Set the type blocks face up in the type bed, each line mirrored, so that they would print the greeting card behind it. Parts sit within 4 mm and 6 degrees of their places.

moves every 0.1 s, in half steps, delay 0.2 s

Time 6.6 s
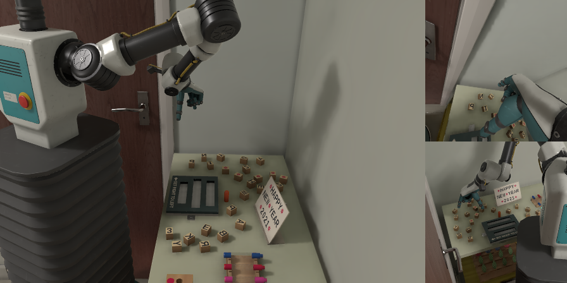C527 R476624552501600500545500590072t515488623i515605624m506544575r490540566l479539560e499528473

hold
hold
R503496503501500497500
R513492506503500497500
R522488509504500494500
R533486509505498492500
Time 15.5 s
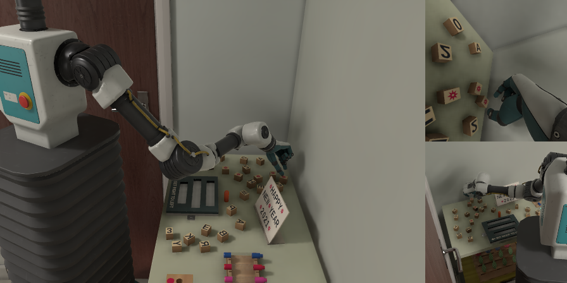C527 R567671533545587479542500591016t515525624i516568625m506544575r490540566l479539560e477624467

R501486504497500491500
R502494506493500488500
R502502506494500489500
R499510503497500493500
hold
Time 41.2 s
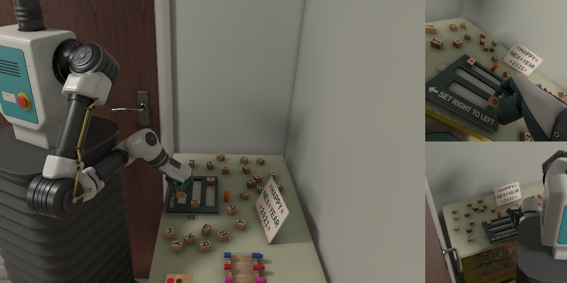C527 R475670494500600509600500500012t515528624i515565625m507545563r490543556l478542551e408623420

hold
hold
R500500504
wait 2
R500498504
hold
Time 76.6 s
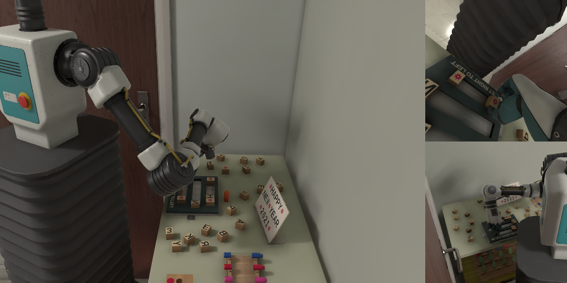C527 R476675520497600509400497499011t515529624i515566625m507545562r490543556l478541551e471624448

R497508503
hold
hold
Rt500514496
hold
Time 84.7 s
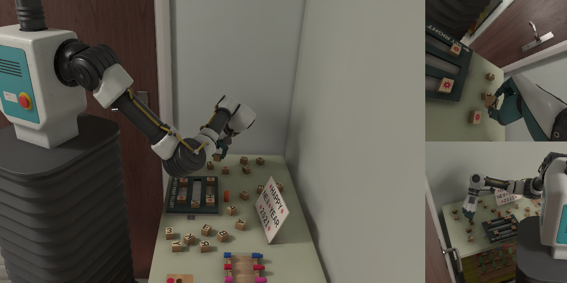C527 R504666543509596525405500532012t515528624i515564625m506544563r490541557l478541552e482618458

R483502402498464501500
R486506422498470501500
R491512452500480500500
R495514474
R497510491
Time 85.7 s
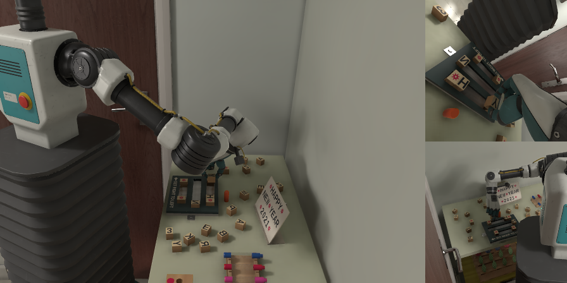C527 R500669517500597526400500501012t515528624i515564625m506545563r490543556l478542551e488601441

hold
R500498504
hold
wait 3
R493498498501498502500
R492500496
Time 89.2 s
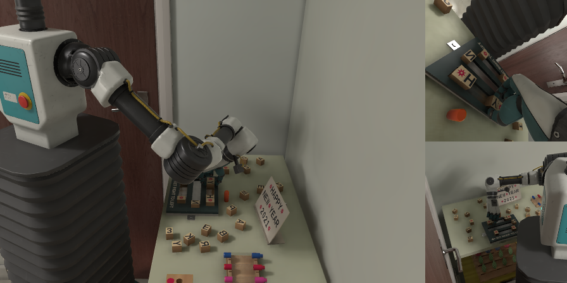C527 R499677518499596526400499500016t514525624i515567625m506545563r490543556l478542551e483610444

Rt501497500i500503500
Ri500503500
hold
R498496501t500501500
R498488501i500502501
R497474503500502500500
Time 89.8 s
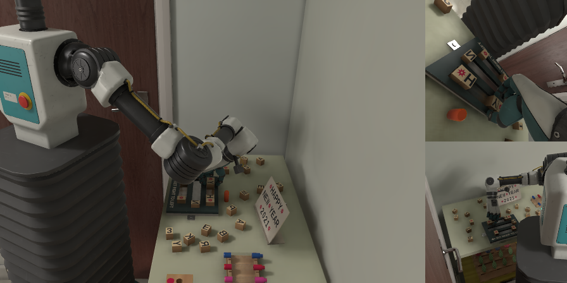C527 R499677518499596526400499500021t515522624i515571625m506545563r490543556l478542551e483610444

R499454509498508501500m500499505r500498504l500498503
R498450522496520500500t500499501m500500506r500499504l501497505
R498462541492538501500m500500506r500498507l501497505
R494480558490554502500m500500506r500500504l501499504
R495492568489562504500m500499504r500500504l501500504
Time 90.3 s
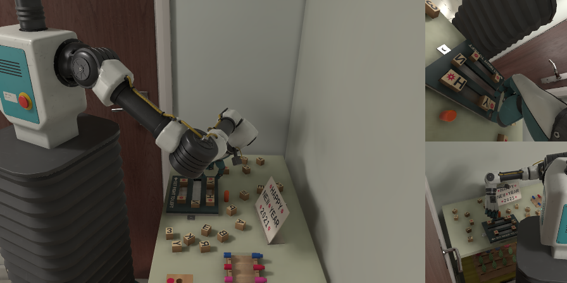C527 R499669521502597523401499513021t515522624i515572626m506544569r490541560l478539555e487604442

R495494572489566504500m500499504r500500502l500500503
R497498572488566507500m500500502r500500502
R497496572488568509500l500500501
R497496572488568509500r500499501
R497496572491566510500r500499501
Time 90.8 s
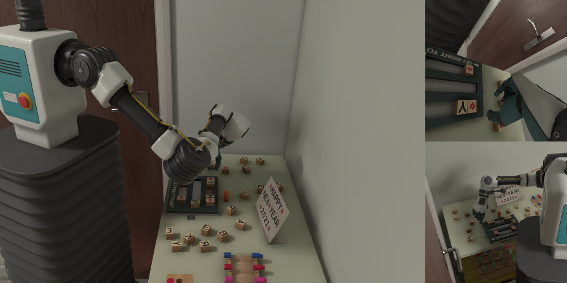C527 R499669537507599510421499562021t515522625i515572626m507543574r490541564l478539559e481616449

R497498567493564509500
R499498560495558508500r500500501
R497500550495548508500
R498504539496536508500
R496508525498524505500
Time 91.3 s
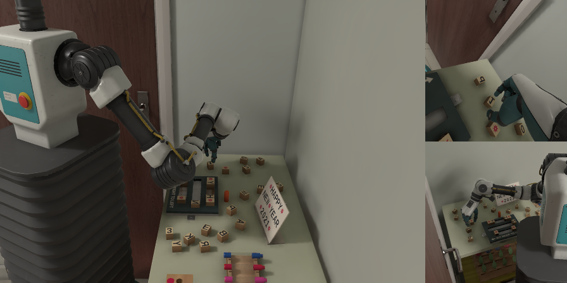C527 R498669552502600501461500592021t515522625i515572626m507543574r490540566l478539559e470628461

R499508513498514501500
hold
hold
R498498501
hold
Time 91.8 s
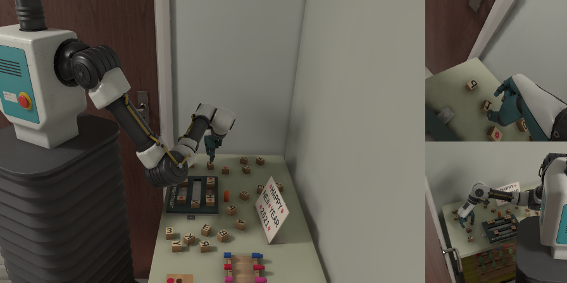C527 R498671555500600500472500596021t515522625i515572626m507543574r490541566l478539559e467632466

hold
R498502501
R501510502
R501518502
R501524502502498499500
R499528503
R498528501
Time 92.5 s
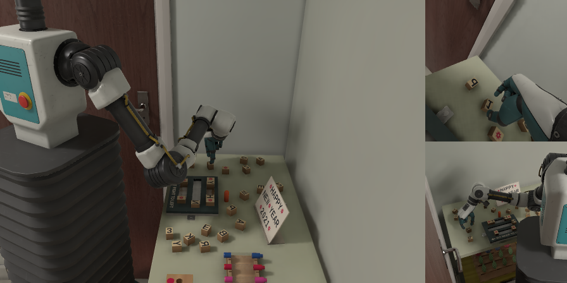C527 R499674556500600500472500596021t515522625i515572626m507543574r490541566l478539559e465632467

R498522501
R498514501
R498506501
hold
hold
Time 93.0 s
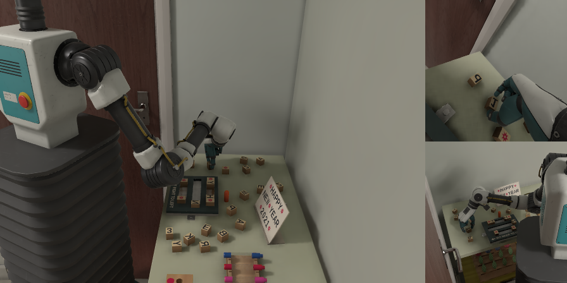C527 R499680556500600501471500596021t515522625i515572626m507543574r490541566l478539559e464634468

hold
hold
hold
R497496499
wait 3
Rt500506500i500494500
hold
Rt500506500i500493500
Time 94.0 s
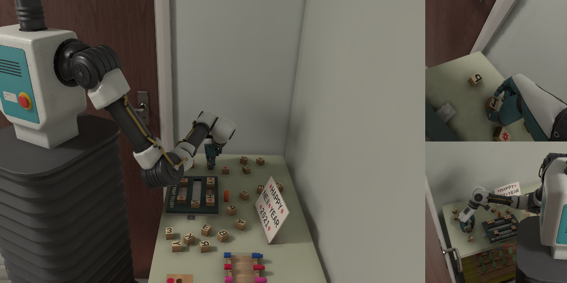C527 R499679556500600501471500596020t515522625i515571626m507543574r490541566l478539559e464634467

Rt500505500i500493500
Rt500502499i500496499
Rt500508498i501491498m500500499r500500499l501500499
Rt501514496i502487496m500500497r500500497l501500497
Rt501516495i502486495
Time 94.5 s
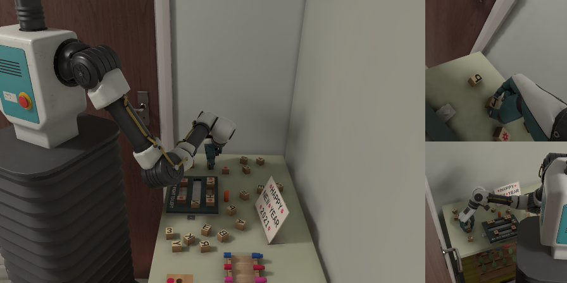C527 R499679556500600501471500596013t515527625i515565626m507544574r490540566l479539559e464634467

R498494501t502517495i503485495m500500497r500500497
R498486501t501516496m500500497r500500497l501500498
R497472497500498500500m500500497l501501498
R493454494500494500500m500500497r500500497l500500498
R486444480500482500500m500500497r500500497l500500498
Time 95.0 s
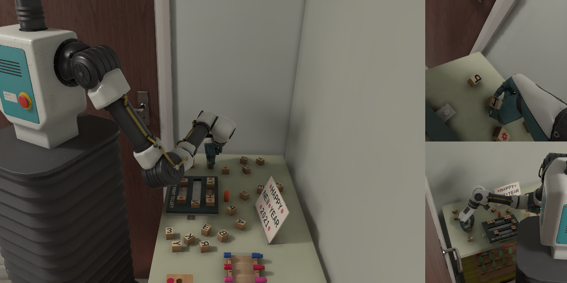C527 R499677556500600501471500596011t515528624i516565626m507544569r490540561l479539555e464633467

R475444460500464500500
R465456440500446500500t502515496m500500497r500501497l500501498
R459474430500436500500
R456488427498432501500
R454496428498432501500m500501498r500501499l500501499
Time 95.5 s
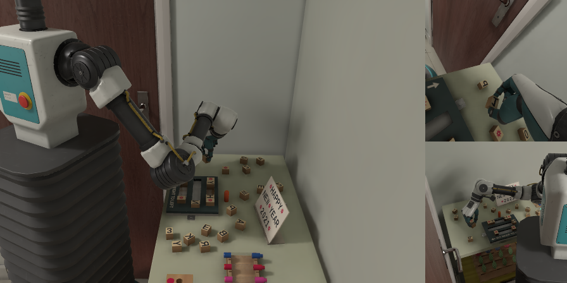C527 R493667545501600501442500582011t515528624i516565626m507544565r490541557l479540552e474624456

R454498428498432501500
R454498428501432502500
R454498428501432502500r499501499l500501499
R455498429500434500500
R462500437498440501500
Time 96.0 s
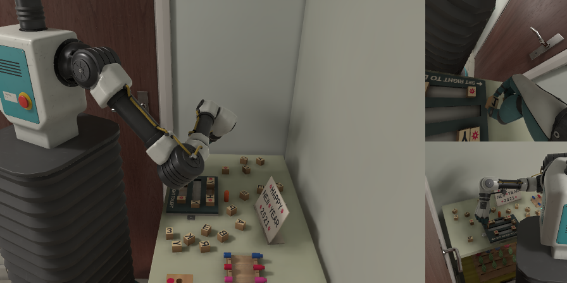C527 R482667528500600501408500538012t515528624i516565626m507545563r490542556l478541551e479617447

R468504448498450501500
R475510460498462501500
R483514477500478500500
R490514491500490500500
R495506498498496501500
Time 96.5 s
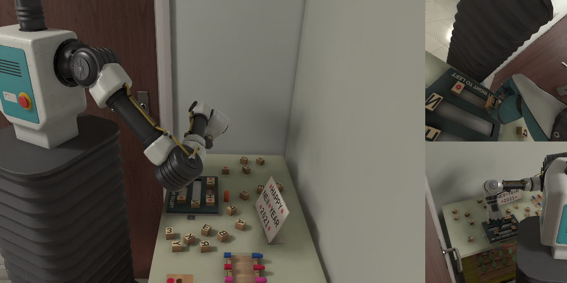C527 R476668516500600500400500501012t515528624i516565626m507545563r490542556l478542551e477617444

R498500501t503516496r500501500
hold
hold
hold
hold
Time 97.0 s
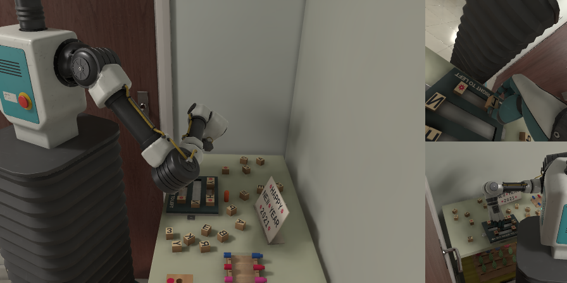C527 R475669515499600500400499500012t516528625i516565626m507545563r490543556l478542551e475619445

R499498503
R500500504
hold
R499498503
hold
hold
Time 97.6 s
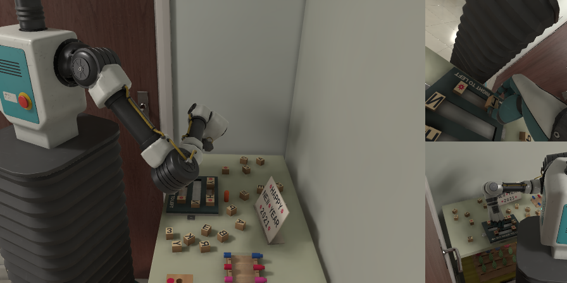C527 R475670516499600500400499500012t516528625i516565626m507545563r490543556l478542551e475619445

hold
R499498498504498499500
R499500496506498500500
R499504496
R497508499
R498510501
R498510501
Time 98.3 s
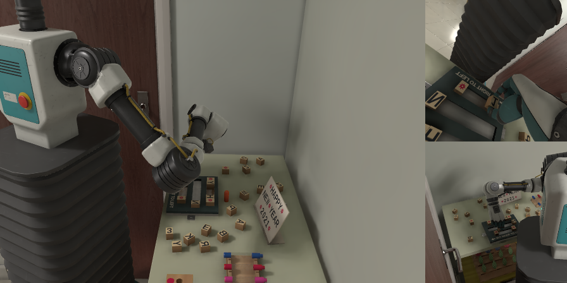C527 R475670515499600503400500499012t516528625i516565626m507545563r490543556l478542551e476618443

R498510501
R498510501
R498510501
R499508503
R499508503
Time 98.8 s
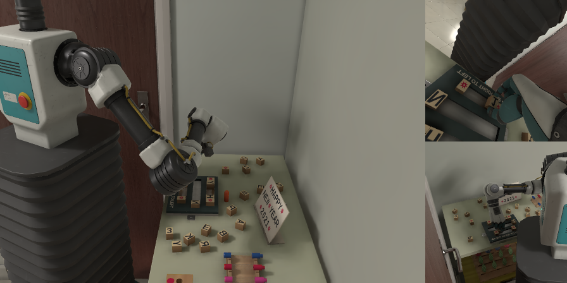C527 R475674515499600503400499499012t516528625i516565626m507545563r490543556l478542551e473620444

R499506503
R499506503
R499506503
R497508503
R497508503
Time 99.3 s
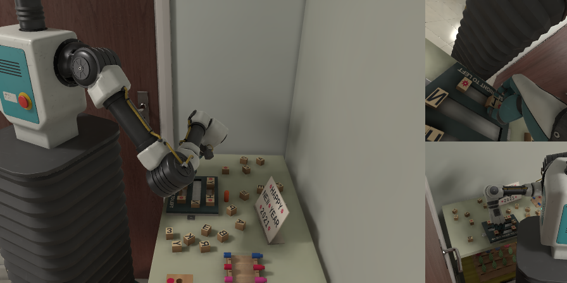C527 R475676515499600503400499499012t516528625i516565626m507545563r490543556l478542551e472622445

hold
R499502503
hold
R498498501
Rt500515496
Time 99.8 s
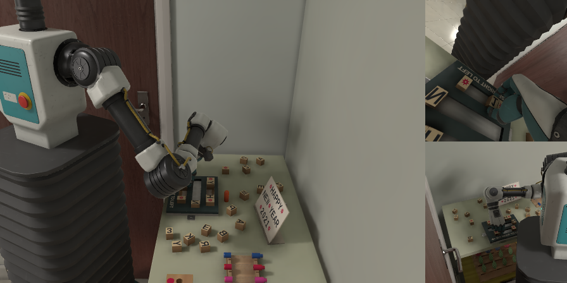C527 R475677515500600503400500499012t517528625i516565626m507545563r490543556l478542551e470624446

hold
hold
R499498503
hold
Ri501485496
Rt500507498i500493498
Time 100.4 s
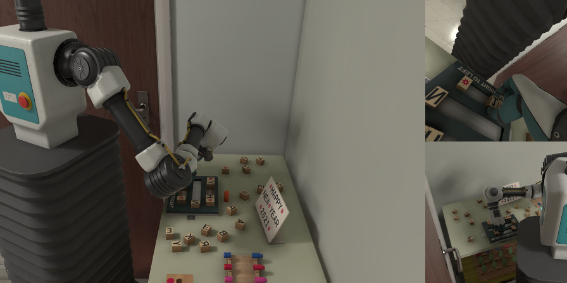C527 R475677515499600503400499499012t516528625i516565626m507545563r490543556l478542551e470623446

Rt500499500i501500500
Rt500497500i501502500
Rt500496500i501504500
Rt500494500i500506500m500499503r500498502l500499502
Rt499494500m500499507r500497504l500499503
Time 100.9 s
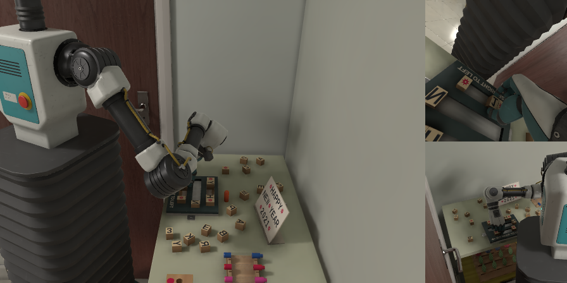C527 R475677515499600503400499499016t516525625i516568626m507545563r490543556l478542551e470623446

Ri499503500m500499509r500498507l500499503
Rt499497500l501498505
R498492501m499500505r500499504l501499503
R498484501r500500502l500500503
R506468504500502500500t500501500r500500502l500500502
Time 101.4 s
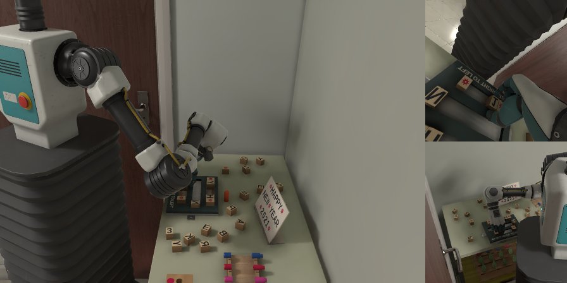C527 R475677515499600503400499499023t515520624i515572626m507543572r490540563l478540556e470623446

R514452510500508500500t500502500r500500502
R540454526500520500500
R568470541500538500500l501500501
R591488556498550501500
R601494560498556501500
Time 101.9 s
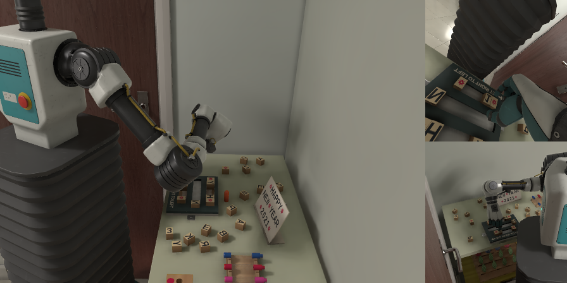C527 R482669519500600503401500512022t515521624i515573626m506543574r490540566l478540558e479616446

R602498562498556501500l500499501
R604498562500556500500
R604498562500556500500
R604498562499558498500
R601498560497556499500
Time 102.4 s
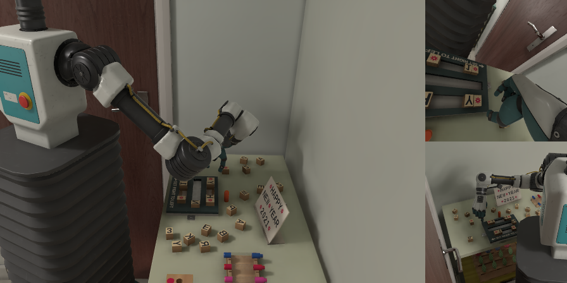C527 R507669534499600501416499555022t515521624i515573626m506543574r490540566l478539560e483617459

R597498560497554499500
R589500555499550498500
R574502545499542498500
R552506530499530498500
R529508519499518498500
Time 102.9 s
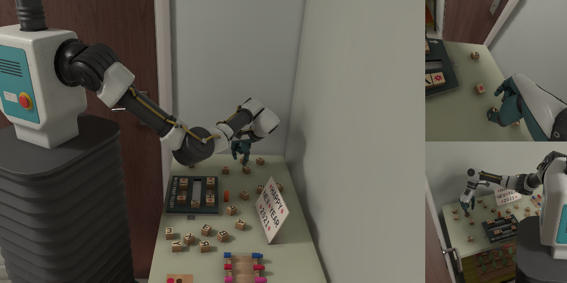C527 R530669547499600500447499585022t515521624i515573626m506543574r490540566l478539560e485616477

R512508508
R501502504501502497500
hold
hold
hold
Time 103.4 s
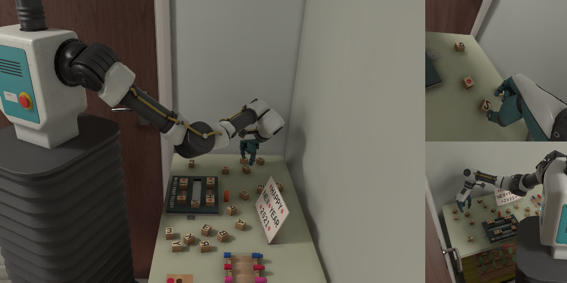C527 R535671550500600500455500589022t515521624i515573626m506543574r490540566l478539560e485616482

R497496499
R497496497
R497494497
hold
hold
hold
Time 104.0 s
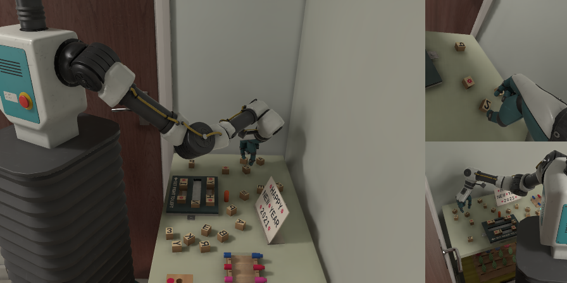C527 R535671549500600500454500589022t515521624i515573626m506543574r490540566l478539560e485616481

R497502499
R496510500
R496518500
R494524500
R496526500
R496526500
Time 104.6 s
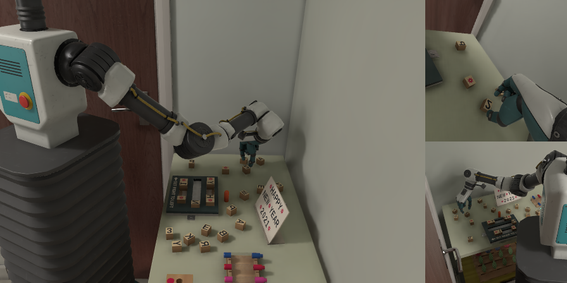C527 R534673549500600500454500589022t515521624i515573626m506543574r490540566l478539560e485617482

R497520499
R497512499
R498502501
hold
R497496499
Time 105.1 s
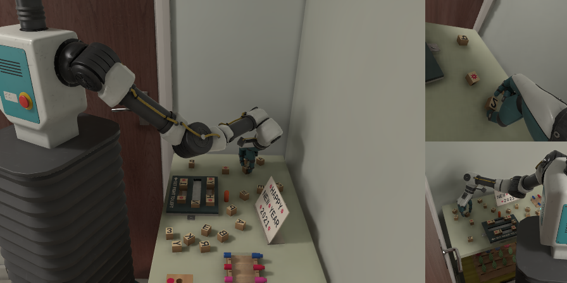C527 R534679549500600500454500589022t515521624i515573626m506543574r490540566l478539560e484617485

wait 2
Rt500505500i500494500
hold
Rt500505500i500494500
Rt500505500i500494500
Rt500504500i500494500
